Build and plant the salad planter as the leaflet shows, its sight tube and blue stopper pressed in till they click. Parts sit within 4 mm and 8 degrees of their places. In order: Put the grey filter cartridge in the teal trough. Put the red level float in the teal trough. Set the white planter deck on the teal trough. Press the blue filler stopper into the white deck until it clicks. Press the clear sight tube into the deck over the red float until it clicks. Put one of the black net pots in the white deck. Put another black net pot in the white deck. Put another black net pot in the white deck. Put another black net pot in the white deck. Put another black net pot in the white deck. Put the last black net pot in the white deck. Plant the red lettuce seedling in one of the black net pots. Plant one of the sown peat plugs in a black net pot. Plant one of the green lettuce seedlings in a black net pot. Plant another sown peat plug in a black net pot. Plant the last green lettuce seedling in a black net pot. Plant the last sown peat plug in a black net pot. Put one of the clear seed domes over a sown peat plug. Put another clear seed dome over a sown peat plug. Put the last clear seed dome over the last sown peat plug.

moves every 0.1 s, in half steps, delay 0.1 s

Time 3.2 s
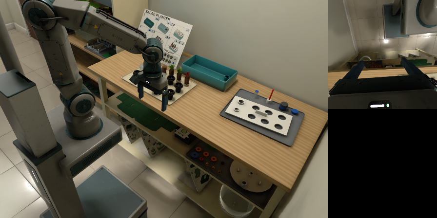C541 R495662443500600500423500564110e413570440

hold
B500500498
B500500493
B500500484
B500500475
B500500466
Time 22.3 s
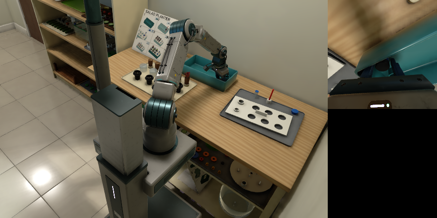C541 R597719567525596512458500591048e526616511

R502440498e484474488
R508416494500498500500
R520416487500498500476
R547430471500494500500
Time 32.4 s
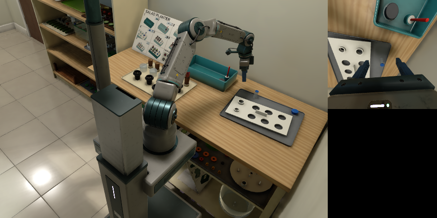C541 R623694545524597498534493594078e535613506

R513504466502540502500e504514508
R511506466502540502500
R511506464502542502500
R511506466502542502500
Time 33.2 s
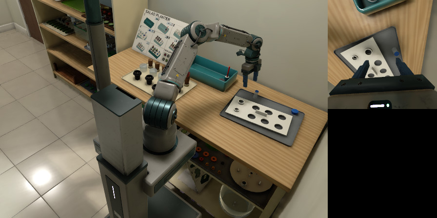C541 R628696532516598489580494560078e538618508

R511506464502542502500
R511508468502540502500
R511510466502540502500
R511510464502540502500
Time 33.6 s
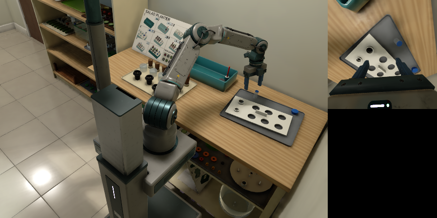C541 R630698525511598487594494534078e541619507

R511510464502542502500
R511510464502540502500
R511510462500540504500
R515512460502540504500e524520497
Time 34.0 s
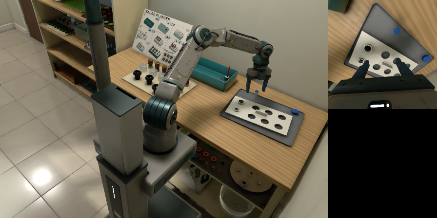C541 R632700518506599485600495506078e545621507

R515514460502542502500e524518497
R513516458502542502500e524514493
R513514456502540502500
R517518450502540502500
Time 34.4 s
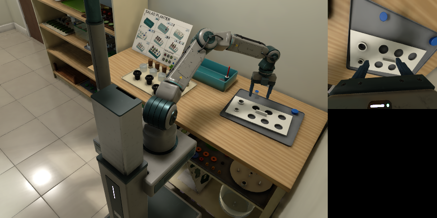C541 R635702510500599486597497478078e550625506

R519520451502540502500
R517518454502534502500
R513514462500524502500
R507508478500512500500
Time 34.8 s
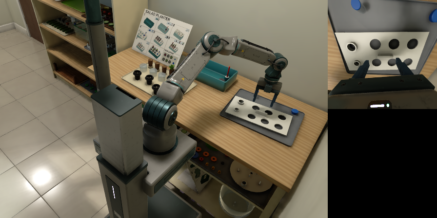C541 R638706500494599488588499453078e556627503

R502504492500504500500
hold
R500500500
hold
R500508500
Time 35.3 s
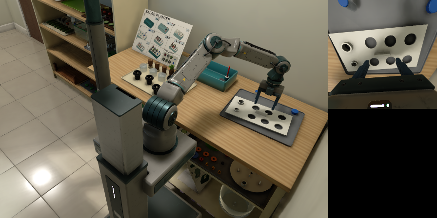C541 R639707498493599488585500448078e558628502

R500524500
R502536502
R502542502
R502538502
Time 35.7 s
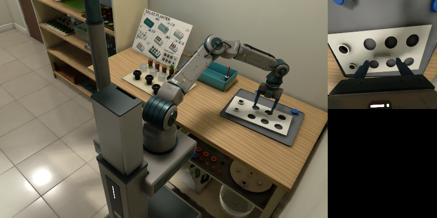C541 R640712498493599488585500448078e558630502

R500536502
R500530502
R500526500
R500518500
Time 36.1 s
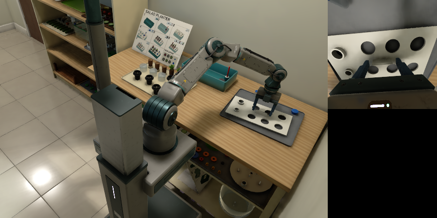C541 R640719498493599488585500448078e560633503

hold
R500502500
hold
R500500500500500500474
R500498500
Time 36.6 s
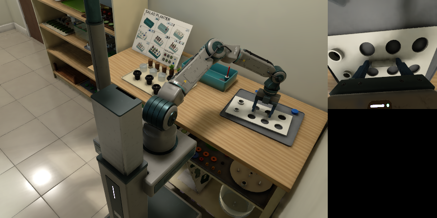C541 R640721498493599488585500448078e560634503

hold
hold
hold
hold
R500498500500500500490
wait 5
R494470510500496500500e486490506
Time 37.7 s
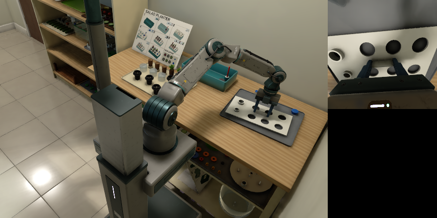C541 R640721498493599488585500448060e560634503

R485446522500490500500
R471436541500476500500
R462448553500466500500
R462456561500460500500
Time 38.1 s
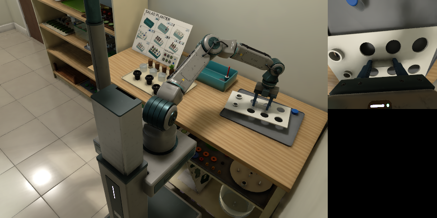C541 R636712504495599488591499458060e556630504

R464462557500458500500
R469468551500458500500
R469472547500460502500
R471474545500460502500
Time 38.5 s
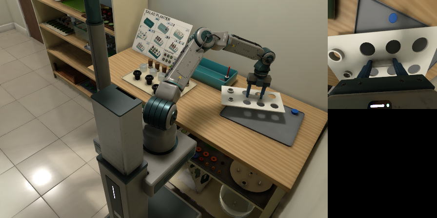C541 R629705515499599487599499486060e547624507

R471478543500460500500
R473480541500460500500
R473480541500460500500
R477480539500460502500e474488505
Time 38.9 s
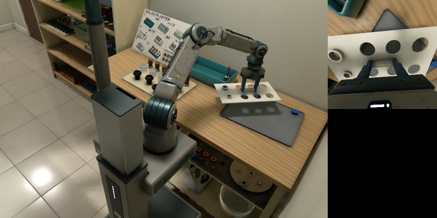C541 R623701523503599487599499514060e541620508

R477480539500460500500
R477480537500460500500
R475482537500458500500
R477480535500458500500
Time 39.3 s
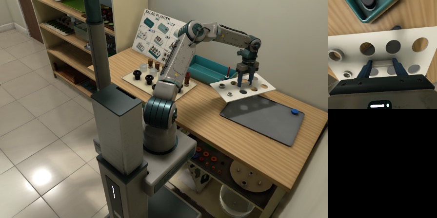C541 R619697531507599488591499541060e535617509

R477482537500460500500
R477482537500460500500
R477482537500460502500
R477482537500460500500
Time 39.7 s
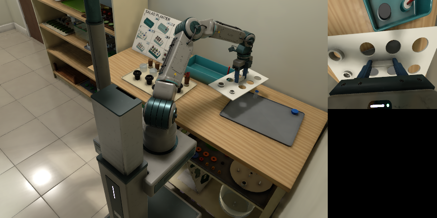C541 R614694539510599490575499566060e532614508

R477484535500460500500
R477488537500458500500
R477490535500458500500
R477496535500460500500
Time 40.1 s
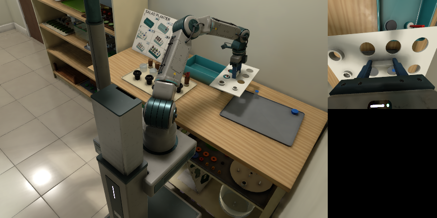C541 R610692545512599493556499583060e529611507

R477498535500460500500
R477498537500460500500
R477496537500460500500
R475498537500460500500e490502504
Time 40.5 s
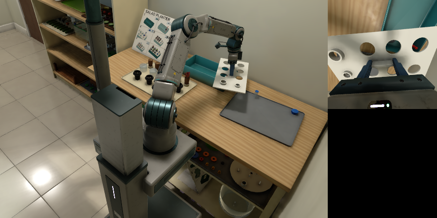C541 R605691554514599497527499596060e527610507

R475498537500458500500
R475498539500458500500
R475496539500460500500
R475498539500460500500
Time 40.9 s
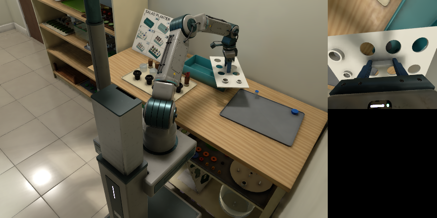C541 R600691562515599501498499600060e526610507

R473498541500460500500
R473498541500460500500
R471498541500460500500
R471498545500460500500
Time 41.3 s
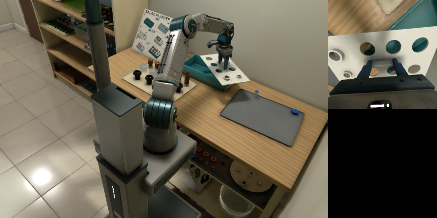C541 R595691569514599504473499596060e526610508

R469498547500460500500
R469498549500458500500
R467498551500458500500
R462498555500460500500
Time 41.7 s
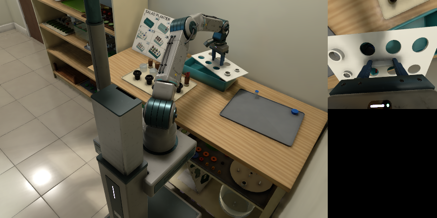C541 R589691578512599508447500585060e526612509

R460500557500462500500
R464500553500468500500
R471500543500476500500
R481498525500486500500
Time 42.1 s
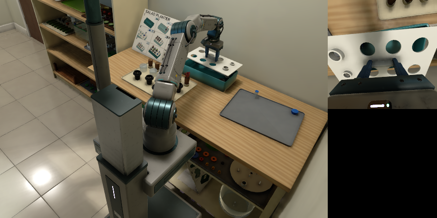C541 R581691591509599511425500566060e527617512

R492498510
hold
hold
hold
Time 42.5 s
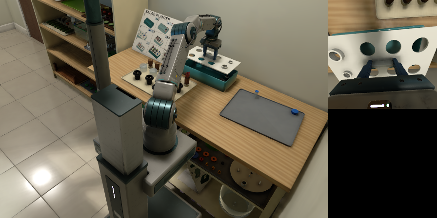C541 R580691593509599511422500563060e527620513

hold
R500514498
R500530498
R500538498500498500500
R500530498
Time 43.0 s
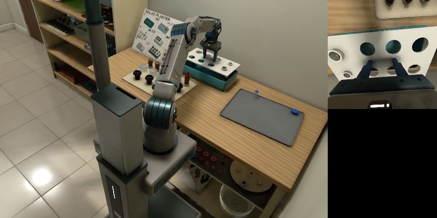C541 R580696593509599511422500563060e527620514

R500526498
R498524498
R498524500
R500524500
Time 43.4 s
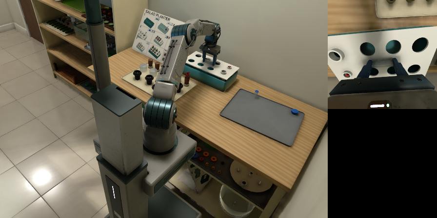C541 R580701593509599511422500562060e527622515

R500520500
R500514498
R500504498
Re492502504
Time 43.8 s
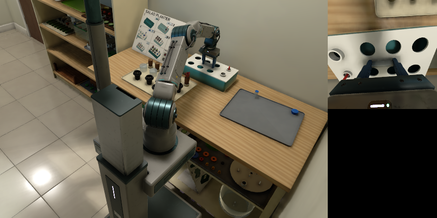C541 R580705593509599511422500562060e527623515

hold
hold
R500500500
R500502500500500500513
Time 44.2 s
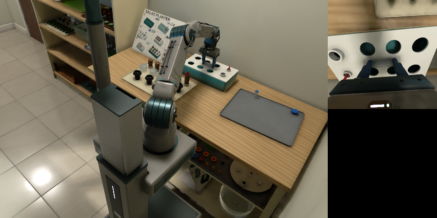C541 R579705593509599511422500562060e526624516

hold
hold
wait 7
R502472498
R506446494
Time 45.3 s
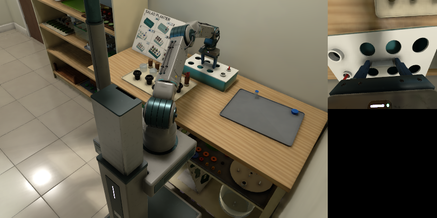C541 R579705593509599511422500562073e526624516

R527442479502502498500
R549462459502504498500
R574482442502504498500
R586492432504506496477
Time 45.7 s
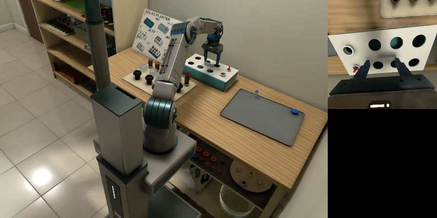C541 R584696589510599512423500563073e528618513

R592498429504506494500
R590500429506508494500
R590502429506508494500
R592502429506510492500
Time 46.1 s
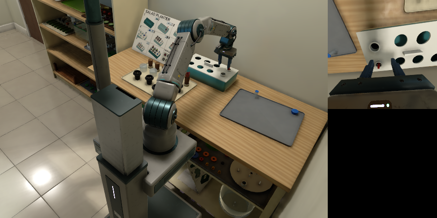C541 R602695575514598514425501566050e535613506

R592504431506510492500
R590506431506510492500e537496477
R590508429506510492500
R592508429506510492500
